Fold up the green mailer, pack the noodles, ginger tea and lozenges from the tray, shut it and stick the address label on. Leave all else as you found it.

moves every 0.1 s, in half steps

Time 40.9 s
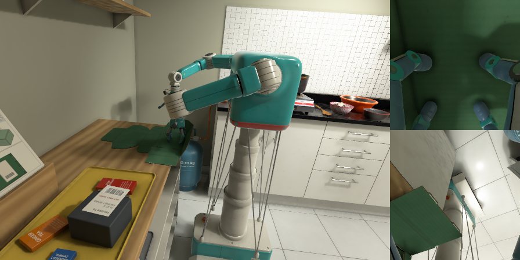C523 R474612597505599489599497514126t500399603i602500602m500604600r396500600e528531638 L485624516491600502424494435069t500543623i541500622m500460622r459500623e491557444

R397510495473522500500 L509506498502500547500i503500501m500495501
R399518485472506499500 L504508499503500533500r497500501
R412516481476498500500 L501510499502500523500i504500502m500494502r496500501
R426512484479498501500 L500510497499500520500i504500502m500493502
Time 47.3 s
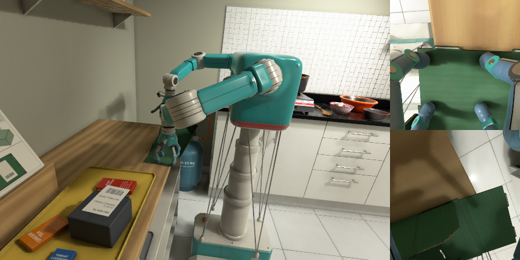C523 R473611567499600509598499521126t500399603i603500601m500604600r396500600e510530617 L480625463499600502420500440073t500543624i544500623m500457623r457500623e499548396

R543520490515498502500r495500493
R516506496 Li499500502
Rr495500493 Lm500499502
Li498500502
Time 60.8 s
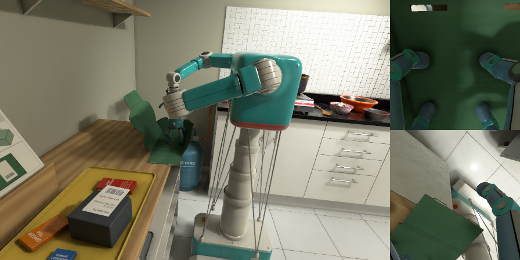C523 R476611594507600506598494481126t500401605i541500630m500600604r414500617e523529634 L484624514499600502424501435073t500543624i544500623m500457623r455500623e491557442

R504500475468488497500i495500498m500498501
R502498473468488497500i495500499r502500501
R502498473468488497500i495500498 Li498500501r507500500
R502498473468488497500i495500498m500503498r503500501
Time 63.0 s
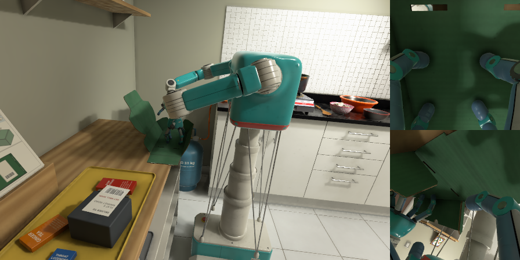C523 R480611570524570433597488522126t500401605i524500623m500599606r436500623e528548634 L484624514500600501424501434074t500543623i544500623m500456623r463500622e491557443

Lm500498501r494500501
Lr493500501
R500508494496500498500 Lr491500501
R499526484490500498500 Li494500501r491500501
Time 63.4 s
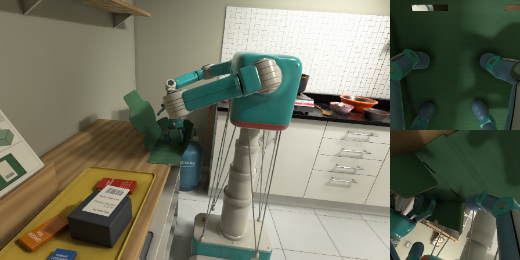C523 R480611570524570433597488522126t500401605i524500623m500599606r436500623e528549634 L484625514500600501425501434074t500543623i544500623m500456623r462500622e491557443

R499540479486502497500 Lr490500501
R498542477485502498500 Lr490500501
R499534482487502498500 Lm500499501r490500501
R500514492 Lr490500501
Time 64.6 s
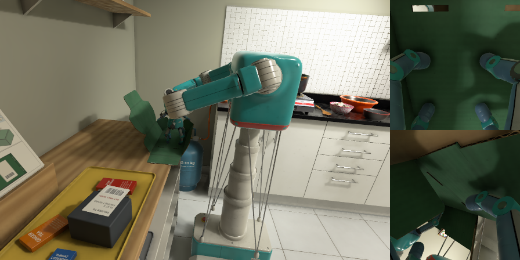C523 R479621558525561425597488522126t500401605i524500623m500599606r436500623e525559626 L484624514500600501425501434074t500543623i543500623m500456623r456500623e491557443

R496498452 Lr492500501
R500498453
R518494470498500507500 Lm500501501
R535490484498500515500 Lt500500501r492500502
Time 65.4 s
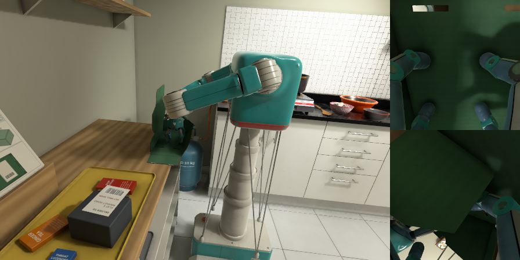C523 R486621546510562422598506518126t500401605i524500623m500599606r436500623e532560631 L484624514500600502424501434074t500543624i543500623m500456623r457500624e491557442

R504500472500530503500t500503501e504488510
R500494473499528496500t500501501
R491488478499518487500t500499500 Lm500502501
R485484484499506482500t500497498m500498501 Li496500500m500502500
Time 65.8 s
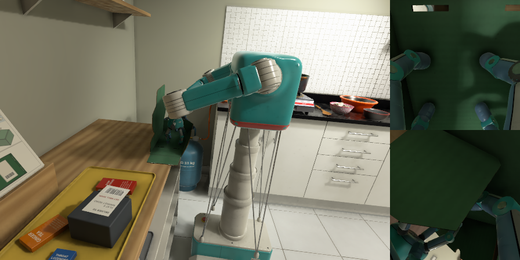C523 R485621542494562422600504495126t500403606i524500623m500601604r436500623e532558633 L484624514500600502424501435074t500543624i543500623m500456623r456500624e491557442

R485486487499502487500t500497498m500497502
R493492490500500494500t500497498m500496503
Rm500498502
Rt500499500m500501499
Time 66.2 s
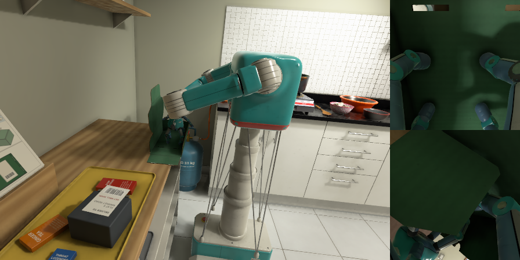C523 R484619541496562422600498493126t500399604i524500623m500596608r436500623e530557632 L484624514499600502425501434073t500543624i543500623m500456623r456500623e491557442

Rt500503502m500503497 Li497500501r493500501
Rt500502502i511500501m500504497
Rt500503503
Ri511500500m500504496
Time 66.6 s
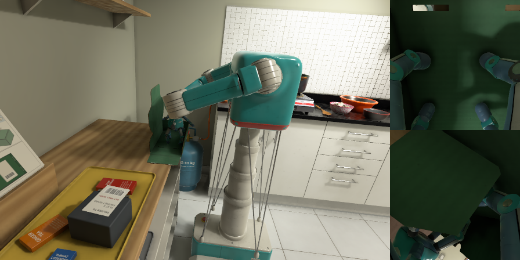C523 R483619541496562422600498493126t500400604i533500624m500602603r436500623e530557632 L484624514499600502425501434073t500543624i543500623m500456623r456500623e491557442

Ri511500500m500499501 Lr493500500
Rt500503502i511500500
Rm500499501 Lm500502501r494500500
Rt500504502 Li498500501
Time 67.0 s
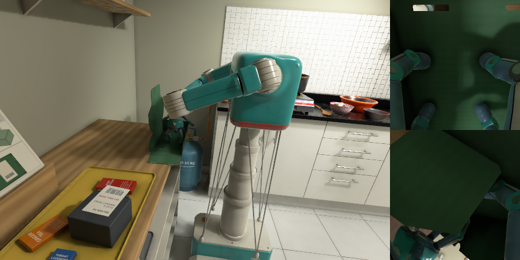C523 R484619541496562422600498493126t500402605i544500624m500601604r436500623e530557632 L484624514500600501424501434073t500543624i543500623m500456623r456500623e491557442

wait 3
Lt500500499m500503501r495500501
hold
hold
R498504491
R499512493 Li499500501
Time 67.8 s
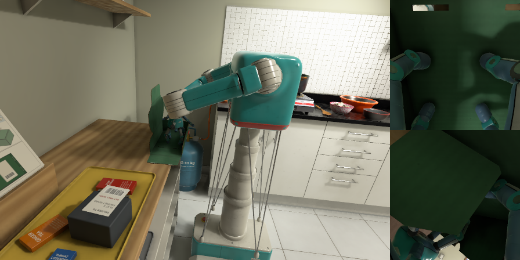C523 R483619541496562422600498493126t500404606i544500624m500601603r436500623e530557631 L484624514500600501424501435073t500543623i543500623m500457623r456500623e491557442

R499516493t500497498i501500499 Lr496500501
R499520493i504500499 Lt500500501
Rt500497498i509500499
Rt500496497i515500500
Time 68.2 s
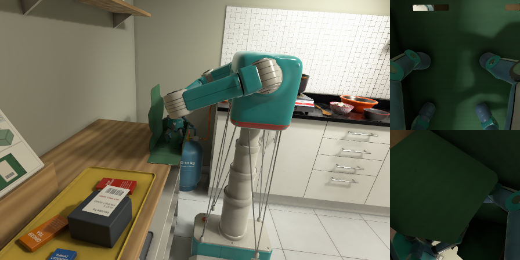C523 R483621541496563422600499493126t500402605i538500622m500601603r436500623e530558631 L484624514500600501424501435073t500543623i543500623m500457623r456500623e491557442

hold
Rt500497497 Lr497500501
L503518497t500503500i502500501m500500501r494500501
L503486497t500511500i512500501m500490501r484500501
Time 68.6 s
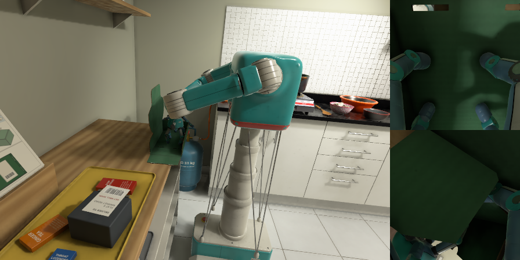C523 R483621541496563423600499493126t500400604i539500622m500601603r436500623e530557631 L484624514500600501424501435073t500543624i543500623m500457623r456500623e491557442

L502446496t500519500i524500500m500479500r473500499
L498410489t500524500i527500499m500472499r473500497
L500400476t500524496i526500494m500472494r478500494
L503410453499504499500t500525490i524500489m500474489r480500490
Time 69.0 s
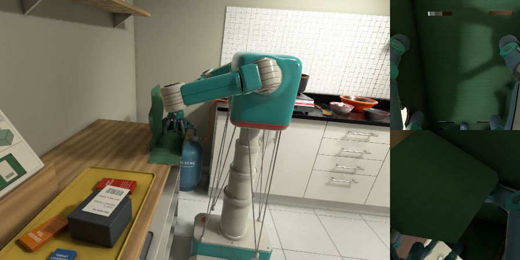C523 R483621541496563422600499494126t500401605i539500622m500601603r436500623e530557631 L484611512499600501424500434119t500566624i567500624m500434624r429500623e487549438

L508428432499512499500t500524485i526500484m500468480r477500486
Rt500499499i509500501 L513460417497522500500t500526481i527500480m500470477r475500481
Ri511500501 L519492406496530498500t500519484i520500484m500481483r481500484
Ri513500500 L525512400494534497500m500492491
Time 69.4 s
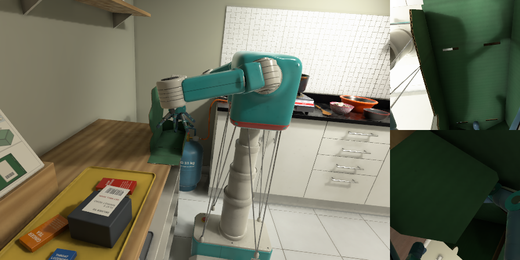C523 R483621541496563422600499494126t500400604i538500622m500601603r436500623e530557631 L487599496499600499417499444126t500598606i599500606m500399604r401500606e487542422

Ri516500500 L525518400494536497500e522488415
L525518403494536497500
Rt500499500 L525518400494536497500
L526518402497536497500m500498498
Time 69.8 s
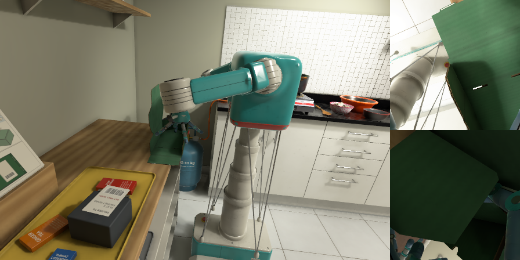C523 R483621541496563423600499494126t500399603i538500622m500601603r436500623e529557631 L493604472500600495404498472126t500604600i604500600m500397601r397500601e494540403

L526518402497536497500
L524518402496536498500t500501499
L524518405496534498500
L518512434496524498500
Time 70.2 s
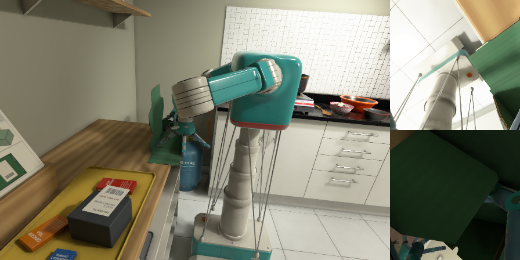C523 R483621541496563422600499494126t500398603i538500622m500601603r436500623e529557631 L499608450499600493400499499126t500604601i604500600m500396600r397500601e505536384

hold
L499500499
hold
hold
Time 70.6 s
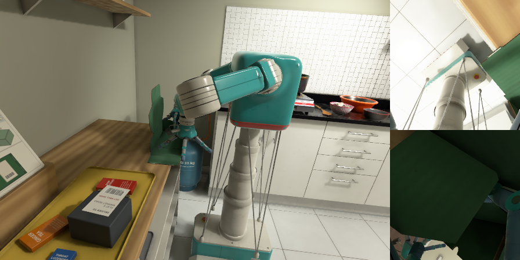C523 R483621541496563422600499494126t500398603i538500623m500601603r436500623e529557631 L499609447499600492400499503126t500603601i604500600m500396600r397500601e507535382

hold
L497498500
L496500498
hold
hold
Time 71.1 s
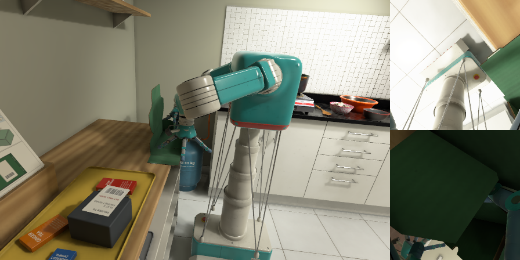C523 R483621541496563422600499494126t500398603i538500623m500601603r436500623e529557631 L499609447499600492400499503126t500603601i604500600m500396600r397500601e507535382

hold
L518528516500490500500e488524519
L529556531500480500500
L499550534500480500500
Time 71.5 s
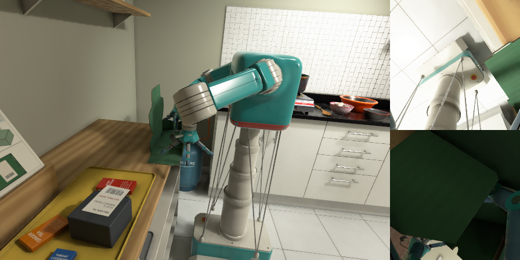C523 R483621541496563422600499494126t500398603i538500623m500601603r436500623e529558631 L502617451500600492400500494126t500603601i604500600m500396600r397500601e505541386

L462530530500486500500
L438510530
L431500537500502500500
Rt500502502i509500501 L443496553503506500500r497500496
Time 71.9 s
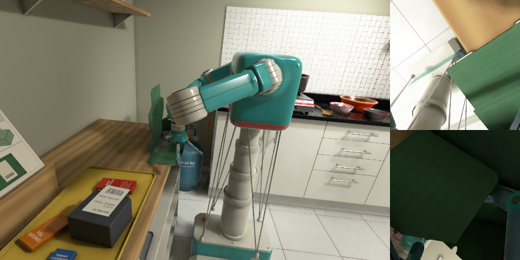C523 R483621540496563422600499494126t500398603i538500623m500600604r436500623e529557631 L489619459501600492400500491126t500603601i604500600m500396600r397500602e500545394

Ri512500501 L462498568506506500500
Ri516500500 L487506575511512500500r495500494
Rt500502501i516500500 L510514573518516502500
L532516561518516502500r495500493e495522524
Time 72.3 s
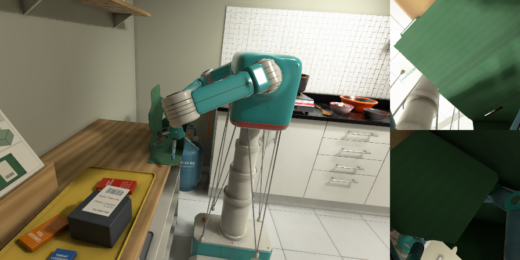C523 R483621541496563423600499494126t500400604i538500623m500600604r436500623e529557631 L487621473500600500400500499126t500604600i604500600m500396600r396500601e496549404

Rt500503502 L539512540511514500500r495500494
L502496490497506500500
L457482445486498499500r496500494
L432478424482496501500r495500493
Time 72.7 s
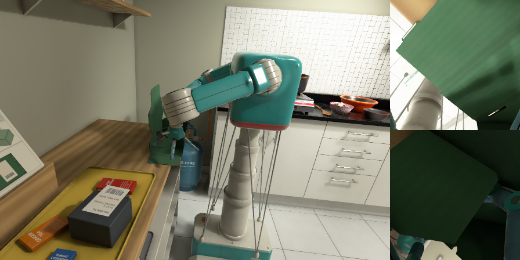C523 R483621540496563423600499494126t500402606i538500623m500600604r436500623e529558631 L487621472500600499400500504126t500604600i604500600m500396600r396500600e495548403

L431482422484496501500r498500497
L434488420r499500499
L434494417497500500500
L429500424
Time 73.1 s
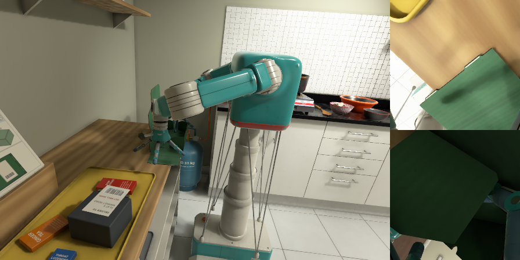C523 R483621540496563423600499494126t500402606i538500623m500600604r436500623e529558631 L470618453499600492400500502126t500604600i604500600m500396600r396500601e498541395

L420502437
L412504470
L412504505
L452502542
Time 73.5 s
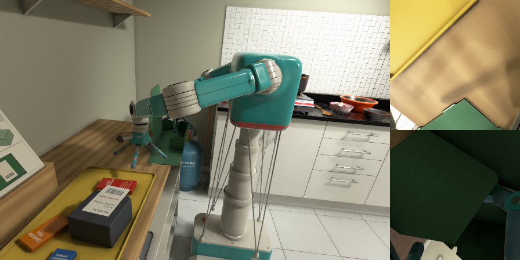C523 R483621540496563423600499494126t500402606i538500623m500600604r436500623e529558631 L452619449500600492400500502126t500605600i604500600m500396600r396500600e496542399

L503498562
L545496546500494500500e494498511
L569496518500490500500
L576496517500488500500
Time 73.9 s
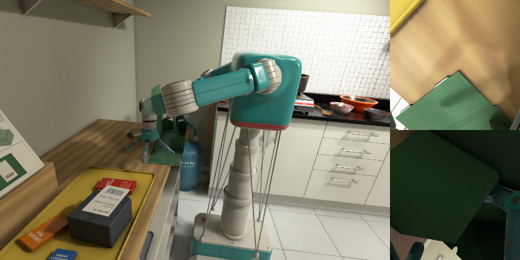C523 R483621540496563423600499494126t500402606i538500623m500601604r436500623e529558631 L463619457500600492400500497126t500605599i604500600m500396600r396500600e494542402

L574498533500486500500
Rt500497498i512500501 L557498553501484501500
Ri516500500 L543502567506484500500r498500497
L523508574513480502500r497500496
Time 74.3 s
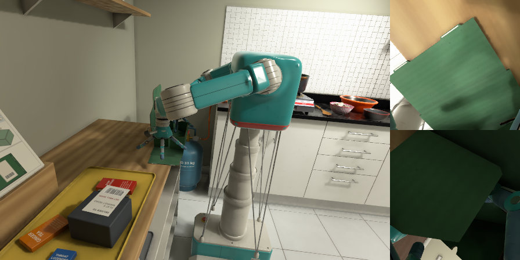C523 R483621540496563423600499494126t500400604i538500623m500601604r436500623e529558631 L474620469500600495401499484126t500605599i604500600m500396600r397500602e494545404

L501514575517478503500
Rt500501501 L479514566517480503500r496500494
L467510544510484502500
L493496493497496500500r496500494
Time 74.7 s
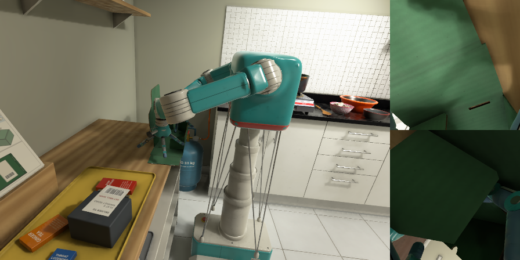C523 R483621540496563422600499494126t500399604i538500623m500601604r436500623e529558631 L471622481499600504404500471126t500605599i604500600m500396600r396500601e492550412

L528484444487506498500
Ri512500500 L547480421485510495500r495500493
Ri516500500 L553480419485508495500r496500495
L560488423489494497500r499500498
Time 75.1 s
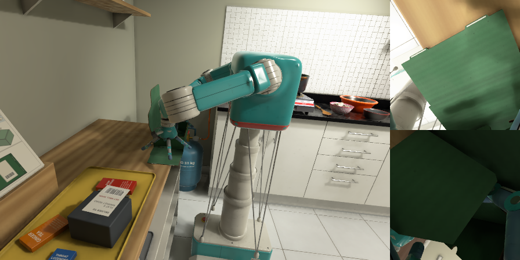C523 R483621540496563423600499494126t500399604i538500623m500601604r436500623e529558631 L479619466501600494403499477126t500605599i604500600m500396600r396500600e495546402

Rt500502501 L565496429496480498500r499500498e535484435
L568498432499474499500r499500498
L570500435499472499500
L576508441499470499500r498500497
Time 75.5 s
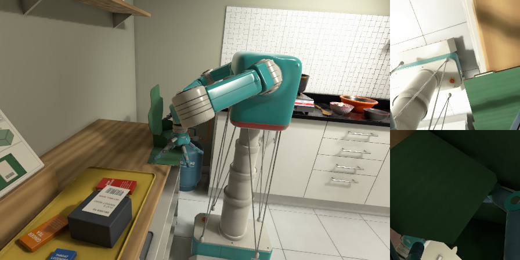C523 R483621540496563422600499494126t500402605i538500623m500601604r436500623e529558631 L496619449503600492410499457126t500605599i604500600m500396600r398500602e504543387

L580514451499468499500
L582520459499468499500
L579522465499470499500
L549514479499482499500
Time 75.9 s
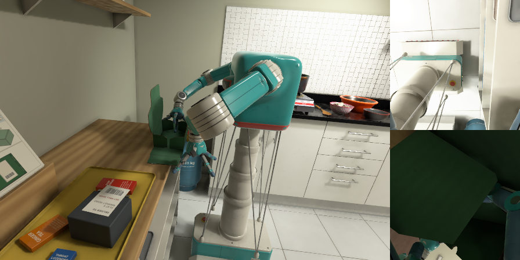C523 R483621540496563422600499494126t500402605i538500623m500601604r436500623e529558631 L512623441505600493421500439126t500605599i604500600m500396600r398500602e515545377

L516504494
hold
hold
L503520503507494507500e510508496
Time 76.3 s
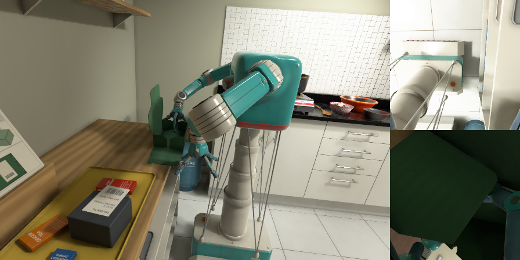C523 R483621540496563423600499494126t500402605i538500623m500601604r436500623e529558631 L514624441505600493422500437126t500605599i604500600m500396600r398500602e517546377

L505542509515486516500e527524488
L508550509518482519500e537532484
L507548507518482519500e540534485
L507548507518484519500e542534486
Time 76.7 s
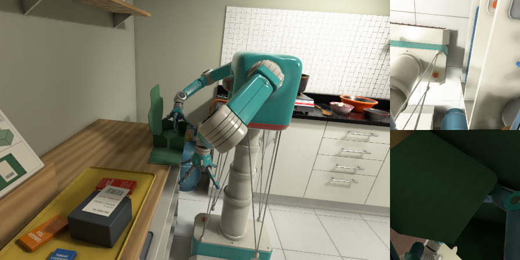C523 R483621540496563422600499494126t500402605i538500623m500601604r436500623e529558630 L515635443492599506432499427126t500605599i604500600m500396600r398500602e523552374

L505546509518484519500
L500542508516486518500
L487534509515488513500
L467518506508492509500e520522501
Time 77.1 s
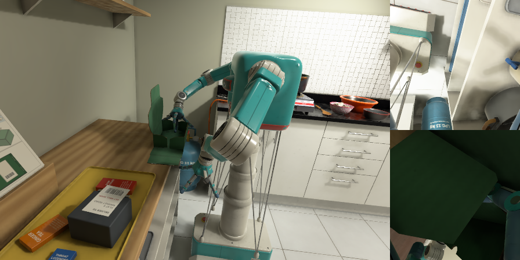C523 R483621540496563422600499494126t500402605i538500623m500601604r436500623e529558630 L514643445480597515439500421126t500605599i604500600m500396600r398500602e531559372

L455504504
L469498502
hold
hold
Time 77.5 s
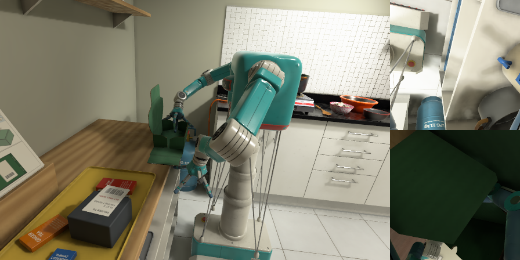C523 R483621540496563422600499494126t500402605i538500623m500601604r436500623e529558630 L507644445479596516440500420126t500605599i604500600m500396600r398500602e531560373

L500498500
L499492501t500498503i496500504m500504504r500500501
L496466501501502499500t500489509i488500510m500512510r509500507
L490438501501504499500t500488510r510500508
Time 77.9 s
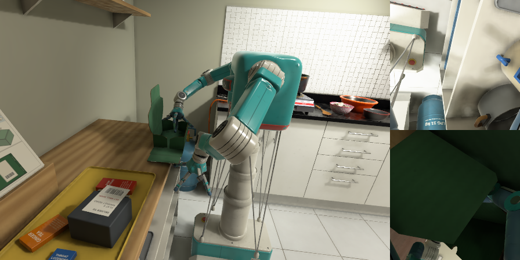C523 R483621540496563422600499494126t500402605i538500623m500601604r436500623e529558630 L507641446479596516439500421126t500601603i599500606m500401605r401500605e531559372

L484428506499506499500t500488509i491500506m500509506r513500509
L483430511497508497500t500490507i489500507m500511507r512500508e469458502
L478426518493510493500t500493505i488500508m500512508r511500507
Rt500497498i510500501 L475424526489512488500t500492506i488500508m500512508r512500508
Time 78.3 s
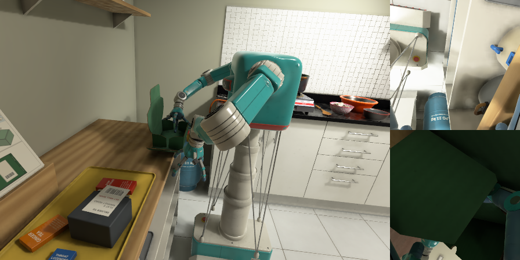C523 R483621540496563422600499494126t500402605i538500623m500600604r436500623e529558630 L503624448483598514434500425126t500586614i584500616m500416616r419500618e525549372

Ri516500500 L472428534488514487500t500489507i488500507m500512507r511500506
Rt500497497i516500500 L469436540486514485500t500489507i489500506m500511506r510500504
Rt500497497i516500500 L463444545486512485500t500490506i489500504m500511504r511500502
Rt500498498 L460448551488510487500t500492503i490500502m500510502r512500500e428482564
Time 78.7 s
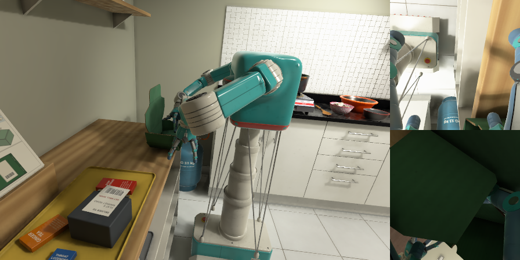C523 R483621540495562422600499493126t500399603i536500623m500600605r436500623e530558631 L498612455493600507427499431126t500575622i572500623m500428623r432500624e511545381

L458460555489506488500t500492501i487500500m500513500r511500499
L457472556492502491500t500492500i489500500m500512500r510500499
L457482554496500496500t500493500i489500500m500511500r504500500
L457490551t500490500i495500500m500505500r505500500
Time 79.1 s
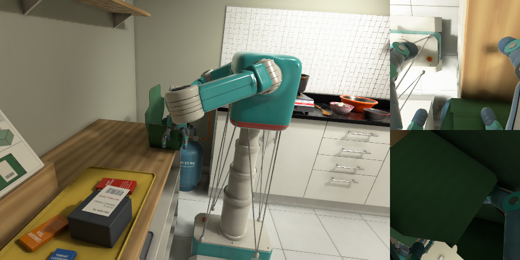C523 R483621540495562422600499493126t500398603i536500623m500600605r436500623e530558631 L488605468499600501426500433106t500563623i556500623m500444623r445500623e499543395

L460496548t500490500i495500500m500505500
L460498545t500490500i496500500m500504500
L462500541t500498501i492500500m500509500r507500500
L467500538t500486500i473500497m500527497r525500497
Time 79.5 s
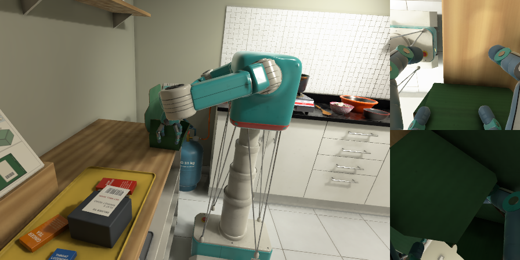C523 R483621540495562422600499493126t500398603i536500623m500600605r436500623e530558631 L480605478500600501425500433091t500554624i549500623m500450623r452500623e493545405

L479486539501500507500t500473497i457500489m500544489r543500488
Rt500503502i514500500 L490472539500500511500t500500499i507500500m500493500r492500500
Ri516500500 L498468542500500511500m500475502
Rt500503502 L503476544m500463503
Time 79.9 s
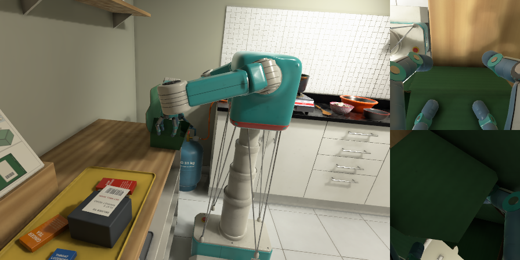C523 R483621540496563422600499494126t500401605i536500623m500600605r436500623e530558631 L477600486493600501425495434076t500549623i544500624m500460623r456500623e490544413

L503496544m500472498
Rt500499499 L504514540m500476497
Rt500497498 L503514524m500483497
hold
